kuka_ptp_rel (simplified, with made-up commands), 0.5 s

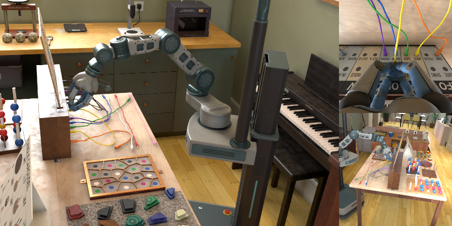R joints 52 -89 38 66 7 47 -41, 658 208 142, 43 23 -87, 22 91 35, 1, tips 0 -11 159, 12 0 160, 0 9 158, -8 0 158. Torso joints 554. Base. Camera 37 1670 925, 12 -88 -45, -98 -17 7

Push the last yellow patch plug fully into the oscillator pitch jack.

PTP_REL {A1 8.27, A2 -8.96, A3 -0.83, A4 7.03, A5 0.95, A6 -16.80, A7 0.74}
GRIP(0.0)
SET_thumb({thumb_x 0.0, thumb_y 5.4, thumb_z -6.3})
SET_index({index_x -6.6, index_y 0.0, index_z -10.3})
SET_middle({middle_x 0.0, middle_y -7.4, middle_z -10.2})
SET_ring({ring_x 7.3, ring_y 0.0, ring_z -10.2})
